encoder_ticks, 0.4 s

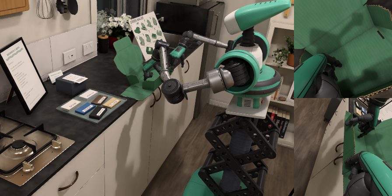R joints 55 61 -40 109 96 -76 -36, 464 -195 940, -1 0 -100, 29 96 -1, 70, tips 15 -12 123, 15 104 124, 6 44 74, -10 40 66, -22 39 60. L joints 69 20 -53 95 44 -107 61, 521 42 933, -31 -5 -95, -94 -14 31, 66, tips 17 9 122, 15 -100 125, 6 -44 74, -10 -40 66, -21 -39 60. Torso joints 229. Base. Camera -107 1498 1631, 37 -81 -46, -90 -44 6
2675,2743,1588,3287,3145,1183,1641,70,15,-12,123,15,104,124,6,44,74,-10,40,66,-22,39,60,2829,2278,1443,3129,2548,833,2747,66,17,9,122,15,-100,125,6,-44,74,-10,-40,66,-21,-39,60,229,0,0,2048

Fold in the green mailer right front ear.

2750,2623,1529,3167,3092,1165,1628,71,15,-12,122,15,106,123,6,44,75,-10,40,66,-22,39,60,2823,2272,1440,3109,2562,832,2739,51,18,8,123,17,-91,127,7,-44,74,-10,-40,66,-21,-39,60,229,0,0,2048
